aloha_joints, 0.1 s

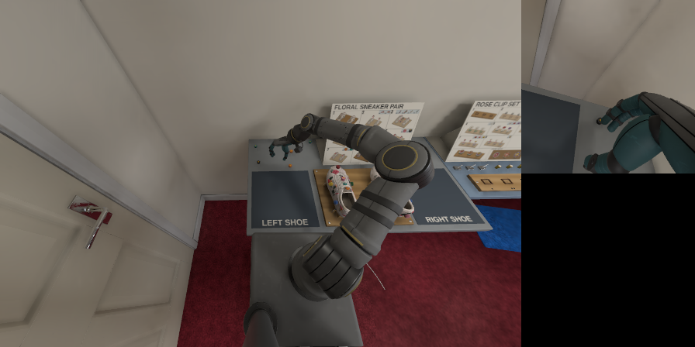R joints 48 53 63 96 -20 43 -48, 507 78 937, -15 1 -99, 49 87 -7, 42, tips 12 12 105, 20 67 105, 5 66 105. Torso joints 576. Base. Head 0 56. Camera 11 159 1536, 56 0 -83, 0 -100 0
[0.843, 0.933, 1.101, 1.674, -0.343, 0.752, -0.831, 0.52, 0.012, 0.012, 0.105, 0.020, 0.067, 0.105, 0.005, 0.066, 0.105, 0.576, 0.000, 0.000, 0.000, 0.001, 0.978]

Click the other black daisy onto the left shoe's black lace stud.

[0.755, 0.973, 1.058, 1.621, -0.367, 0.713, -0.811, 0.52, 0.012, 0.012, 0.105, 0.020, 0.067, 0.105, 0.005, 0.066, 0.105, 0.576, 0.000, 0.000, 0.000, 0.000, 0.978]
